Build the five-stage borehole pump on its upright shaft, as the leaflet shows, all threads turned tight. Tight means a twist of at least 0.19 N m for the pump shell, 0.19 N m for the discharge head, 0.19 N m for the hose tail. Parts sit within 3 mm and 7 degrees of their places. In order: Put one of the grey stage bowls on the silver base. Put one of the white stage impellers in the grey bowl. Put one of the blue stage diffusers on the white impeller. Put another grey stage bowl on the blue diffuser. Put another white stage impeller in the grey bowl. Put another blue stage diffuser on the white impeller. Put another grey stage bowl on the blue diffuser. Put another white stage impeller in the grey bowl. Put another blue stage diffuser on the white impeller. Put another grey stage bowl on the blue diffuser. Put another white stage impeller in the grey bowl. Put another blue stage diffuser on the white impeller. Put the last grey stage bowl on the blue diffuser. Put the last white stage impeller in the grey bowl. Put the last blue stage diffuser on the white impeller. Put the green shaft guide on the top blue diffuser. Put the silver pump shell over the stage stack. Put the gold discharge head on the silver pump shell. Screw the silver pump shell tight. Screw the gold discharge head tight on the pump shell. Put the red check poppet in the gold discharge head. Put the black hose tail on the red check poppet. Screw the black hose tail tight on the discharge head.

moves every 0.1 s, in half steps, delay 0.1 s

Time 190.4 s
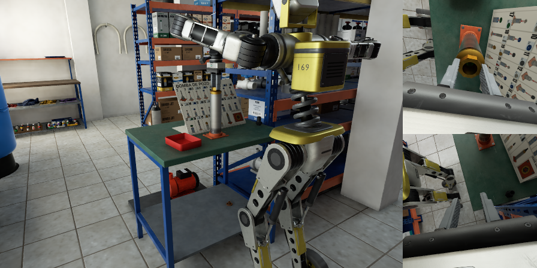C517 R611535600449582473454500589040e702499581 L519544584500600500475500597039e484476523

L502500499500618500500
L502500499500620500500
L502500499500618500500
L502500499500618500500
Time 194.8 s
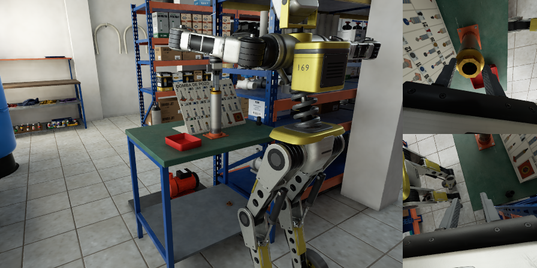C517 R611535600449582473454500589040e702500581 L519545584500600500531500405050e482487523

L500500500500386500500
L500500500500386500500e503486501
L500500500500384500500
L500500500500384500500
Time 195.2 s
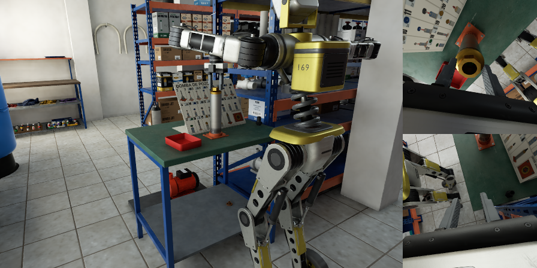C517 R611535600449582473454500589040e702499581 L519545584500600500592500460050e482484523

L500500500500384500500
L500500500500384500500e503484498
L500500500500386500500
L500498500500386500500
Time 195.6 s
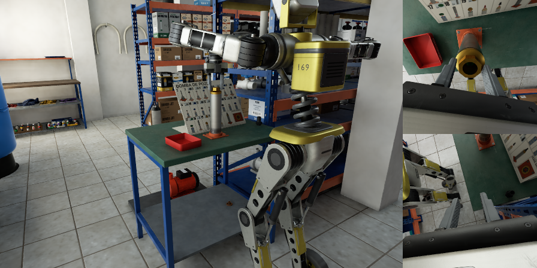C517 R611535600449582473454500589040e702499581 L519545584500600500591500542050e483482523

L500500500500384500500
L500500500500384500500
L500500500500384500500e504484499
L500500500500386500500
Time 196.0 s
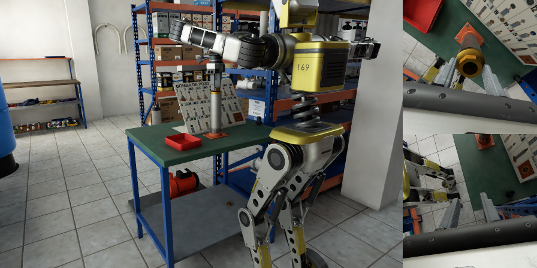C517 R611535600449582473454500589040e702499581 L519545584500600500528500596050e483479523

L500500500500386500500
L500500500500392500500
L500500500500430500500
L500500500500474500485
